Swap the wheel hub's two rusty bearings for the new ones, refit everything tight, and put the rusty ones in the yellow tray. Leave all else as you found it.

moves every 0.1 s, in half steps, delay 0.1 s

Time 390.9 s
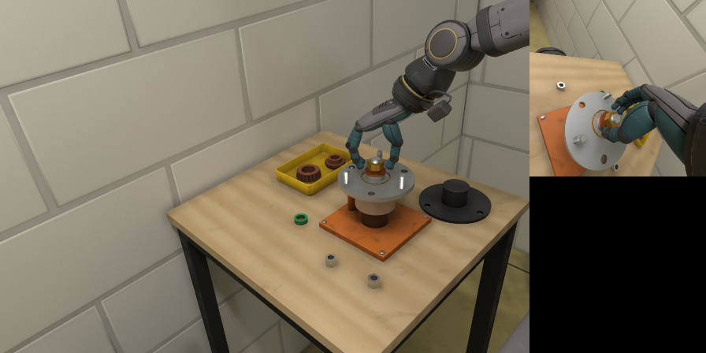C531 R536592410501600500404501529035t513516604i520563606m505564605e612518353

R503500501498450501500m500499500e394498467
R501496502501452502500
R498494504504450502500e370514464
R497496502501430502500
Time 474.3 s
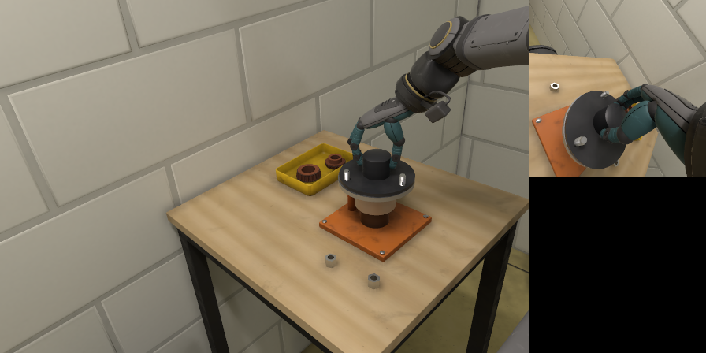C531 R536591411499600501412499547039t513513605i520564605m506564605e578527326

hold
R501500502
hold
R503500501
R504498499
R505494497
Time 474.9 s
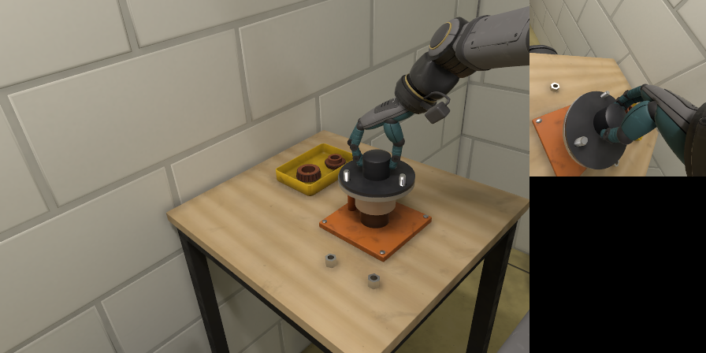C531 R536592411500600501412499547039t513513605i520564605m506564605e578527326

R503496501
R499496503
R499498503
hold
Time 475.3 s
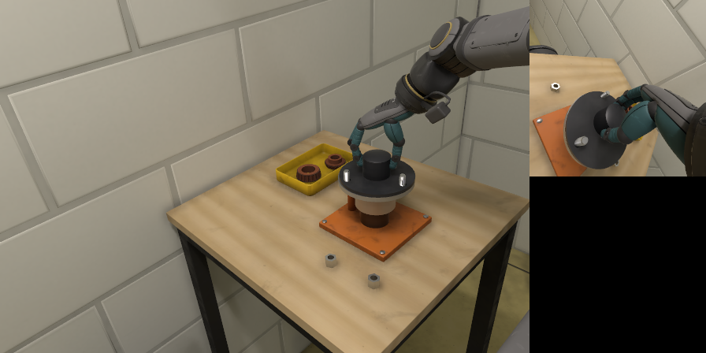C531 R536591411500600501412499548039t513513605i520564605m506565605e578527326

R501500502
R500500500
R501496497
hold
R499494496
R499492498
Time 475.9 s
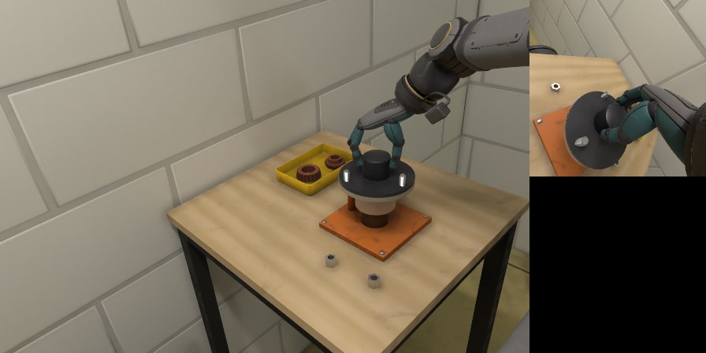C531 R536591410500600501412499548039t512513605i520564605m506565605e578527326

R498494501
R499496503
R499500503
hold
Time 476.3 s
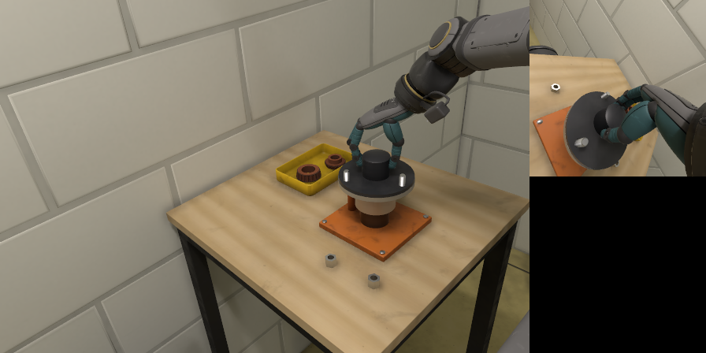C531 R536591410500600501412499548039t513513605i520564605m506565605e578527326

R501500502
R502498499
hold
R499494498
R497494499
R494494499
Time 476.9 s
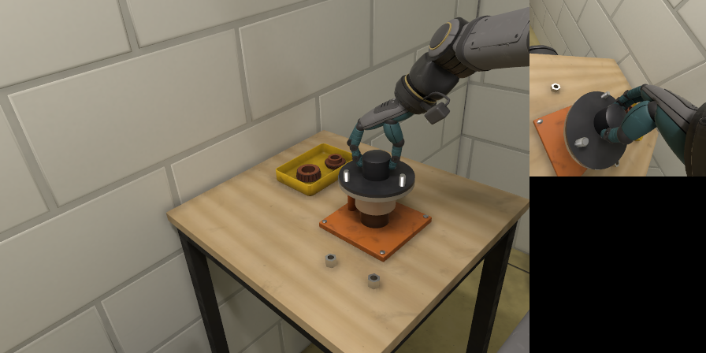C531 R536591410500600501412499548039t512513605i520564605m506565605e578527326

R498492501
R501494502
R501496502
R501498502
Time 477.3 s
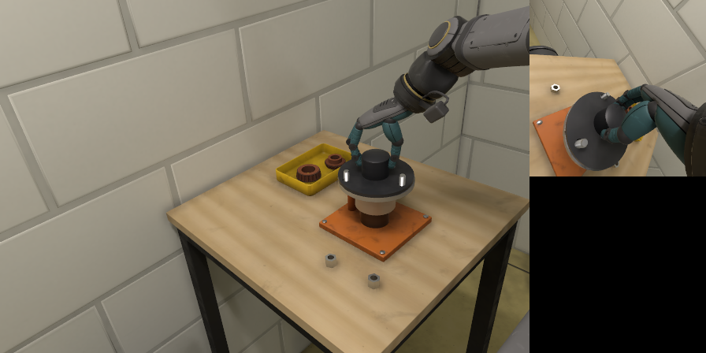C531 R536591410500600501412499548039t512513605i520564605m506565605e578527326

R501500502
R501500502
R498498501
hold
R497498499
R497496502
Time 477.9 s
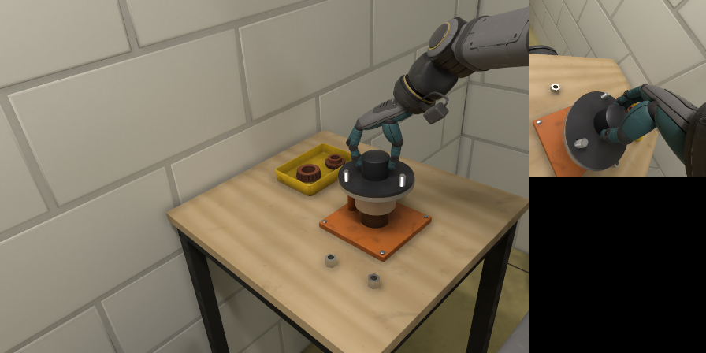C531 R535591410500600501412499548039t512512605i520564605m506564605e578527326

R499494503
hold
R501496502
R501498502
R501500502
hold
R498498501
R498498504
R497494507
R499494503
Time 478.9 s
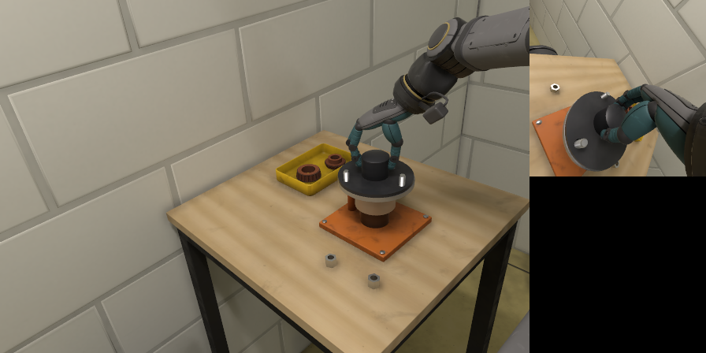C531 R535591411500600501412499548039t513512605i520564605m506564605e578527327

R502496499
R502498499
R502500499
hold
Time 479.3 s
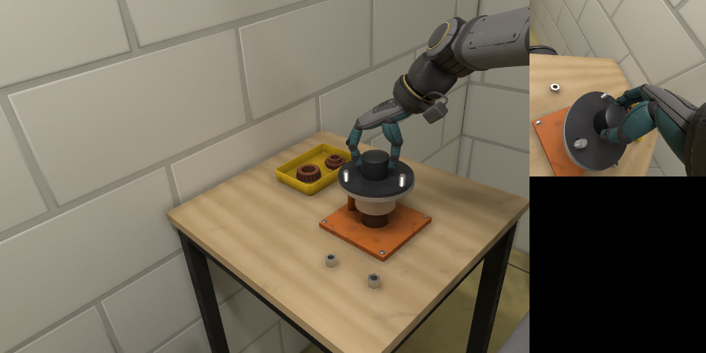C531 R535592410500600501412499548039t513512605i520564605m506564605e578527326

R500500500
R501498504
R500496507
hold
R502494506
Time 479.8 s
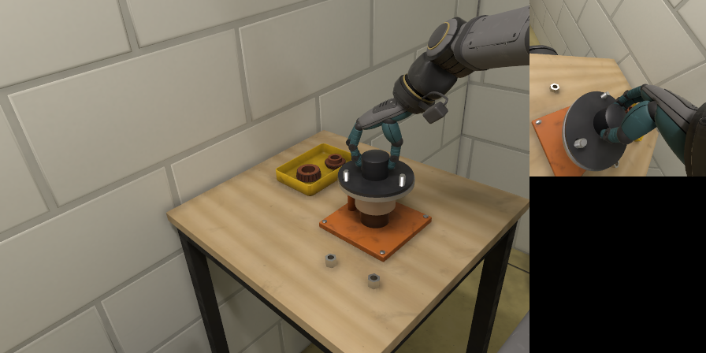C531 R536591411500600501412499548039t513512605i520564605m506564605e578527327

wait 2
R501496502
hold
R501498502
hold
R501500504
R501498504
hold
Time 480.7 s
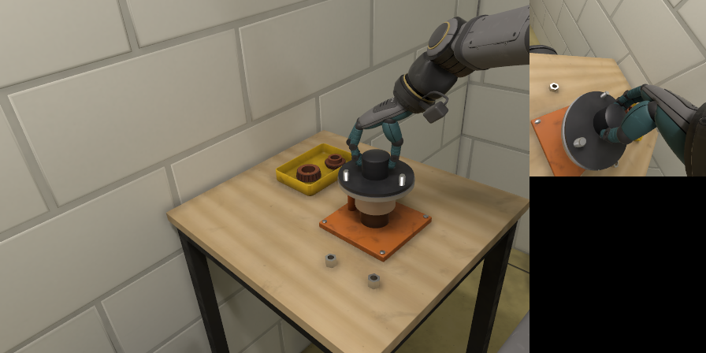C531 R536591411500600501412499547039t513512605i520564605m506564605e578526327

R503494505
R502494503
R503496501
R503498501
hold
R501500502
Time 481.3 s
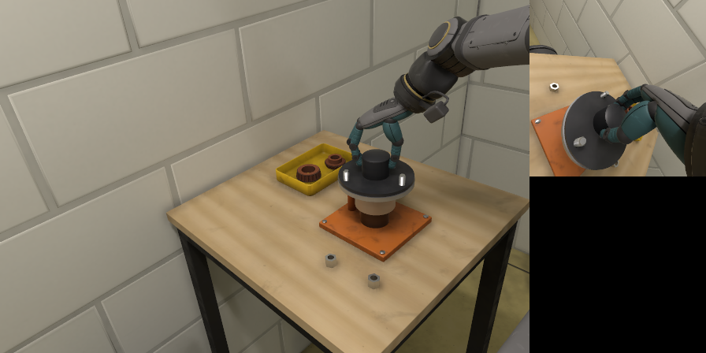C531 R536592411500600501412499548039t513512605i520564605m506564605e578527327

R502500503
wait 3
R501498502
hold
hold
R502496503
hold
hold
R502500503t501519496i499490498m499491498
Rt500505500i500498500m500498500
Rt500499500i500501500m500501500
Rt500499500i500501500m500501500
R501500502t500499500i499502500m500502500
R501498502t500498500i500502500m500502500
R500482500t499494500i499507500m500507500
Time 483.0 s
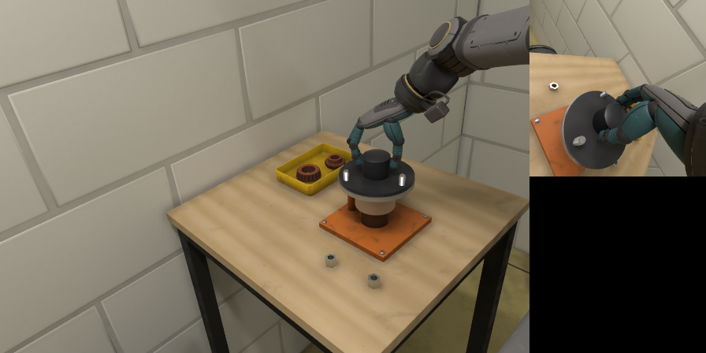C531 R536591411499600501412499548044t514510605i520567606m506567606e578526327

R500464500t499490500i500511500m500511500
R500452500t499492500i500509500m500509500
R501450502t500496500
R501464502
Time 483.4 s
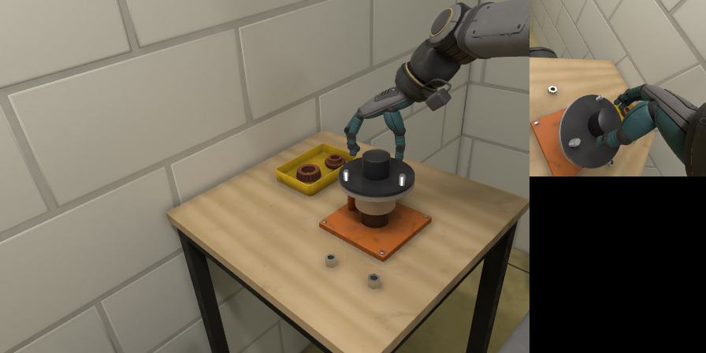C531 R536585411500600501412499548063t513501605i520577606m506576606e578527325

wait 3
Rm499500500
hold
Ri499501500m499499500
Rt500498500i498504500m499489497
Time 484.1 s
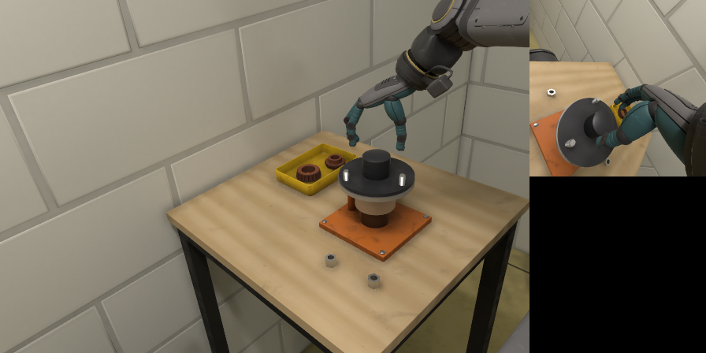C531 R536583411500600501412499548063t513501605i520577606m505576606e578527325

Rt499493499i495508499m499471485
Rt500490499i494510499m500465469
Rt500490498i495508498m501472461
hold
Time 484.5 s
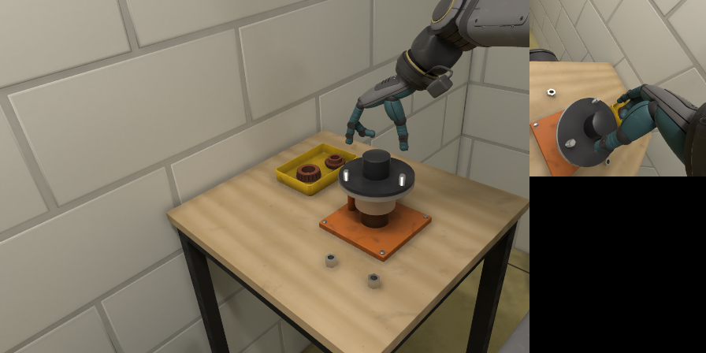C531 R536583411499600501412499548059t513492604i514587604m504541578e578527325

hold
Ri499501500m500499495
hold
hold
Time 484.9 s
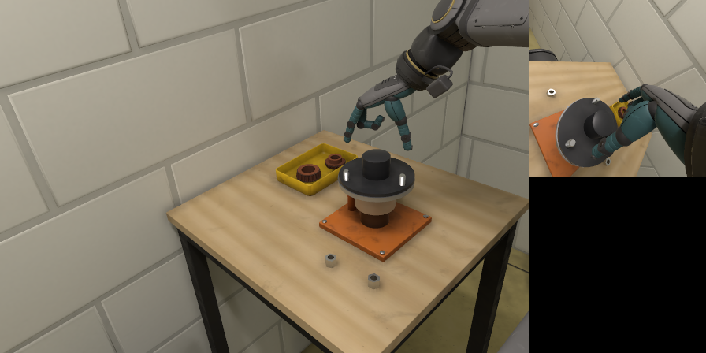C531 R536583411499600501412499548061t513489603i513589604m505537562e578527325

hold
R499488498500488500500t500504501i500499500
R498478489500476500500t500512502i500494502
R492486469500456500500t500517501i500489501
R487506448497442499500i500485501
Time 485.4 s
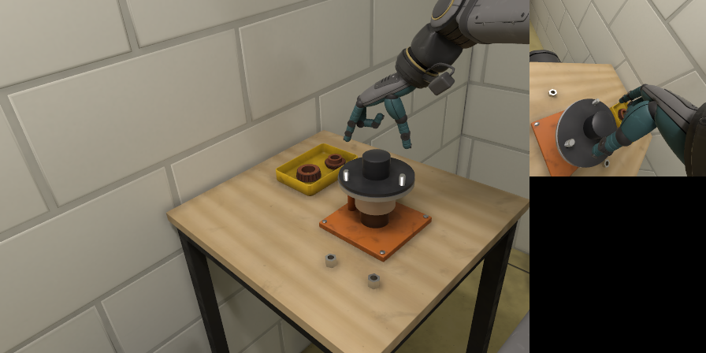C531 R536581410500600501409499541053t513496604i513586605m505537562e580526326

R482536426497430499500t500511500
R479560411497426499500t500511500i500490500
R477580400500426500500i500488500
R476592396500426500500t500507500i500488500
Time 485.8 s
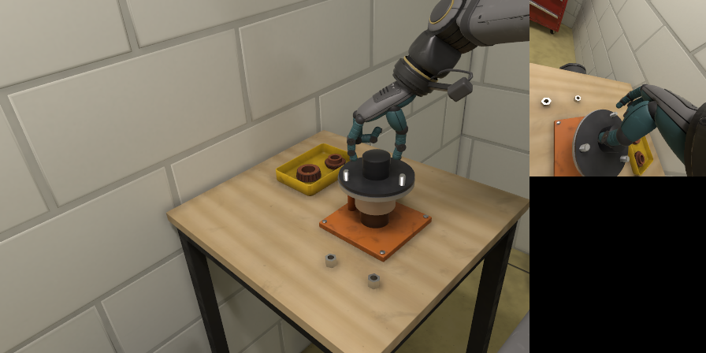C531 R532588395500600500400500497028t513512605i513569606m505537562e585523328

R475596399499426498500t500503500i500490500
R478594406497428499500t500502500
R481582424497434499500t500503500
R486568442498442501500t500504500
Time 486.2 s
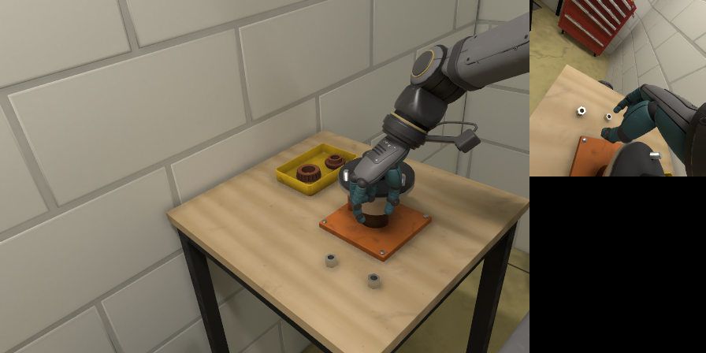C531 R528605379501600500410500457019t513516605i513559606m505537562e590520337

R490552463501454502500t500501500i500499500
R496542479500466500500t500504499i500495499
R499526491500480500500t500502500i500499500
hold
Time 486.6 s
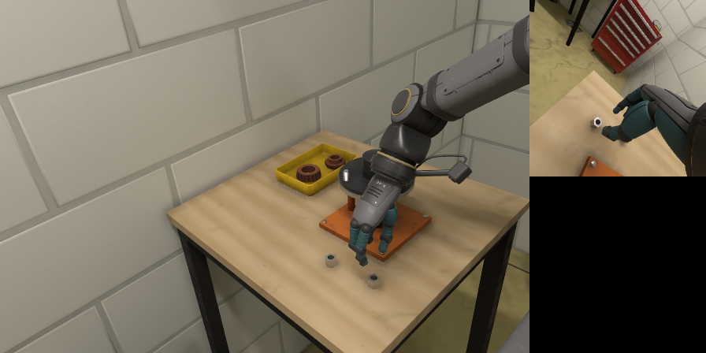C531 R527612374500600500421500439015t513519604i513557605m505537562e583522340

R500504500i500502500
hold
hold
hold
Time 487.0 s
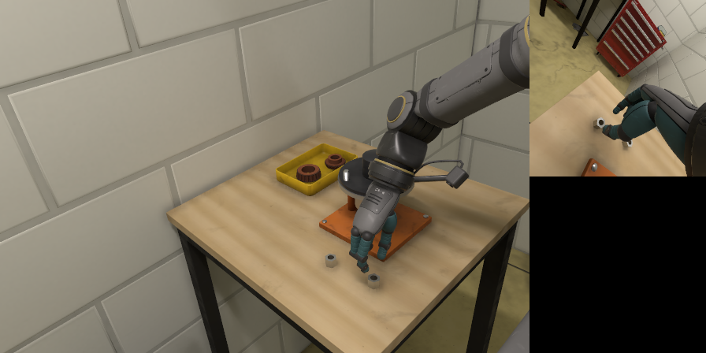C531 R527613374500600500422500437015t513520605i513558605m505537562e582522340

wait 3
R501516502500496500500
R501534502500492500500
R499548503500490500500
R498548501498490501500t500503500i500498500
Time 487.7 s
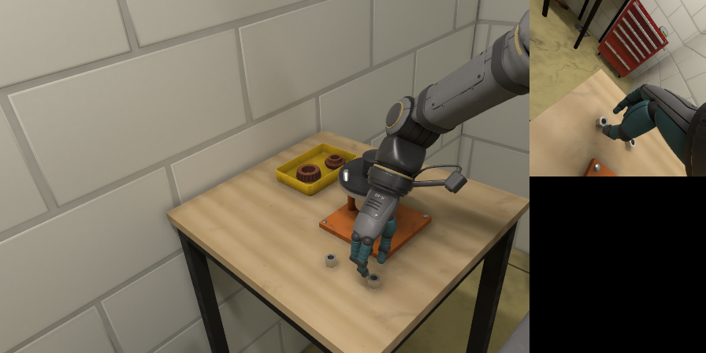C531 R527618374500600500425500434015t513520605i513558605m505537562e578524340

R498534501498492501500t500506500i500496500
hold
Rt500505500i500496500
R501500502t500505500i500496500
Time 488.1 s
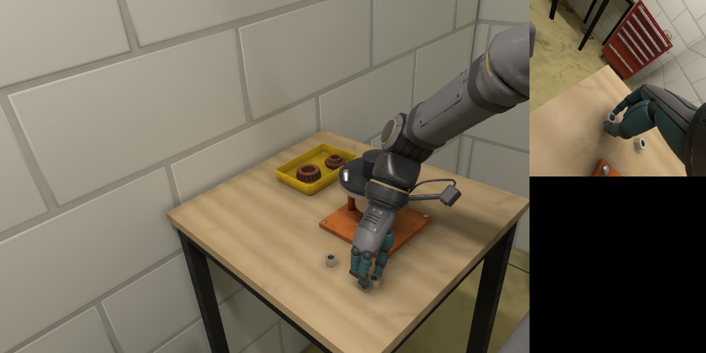C531 R527622374500600499427500432007t513526605i513554605m505537562e573527341

Rt500505500i500496500
Rt500501500i500499500
Rt500505498i500495498m500500499
Rt500510496i501489496m500500497
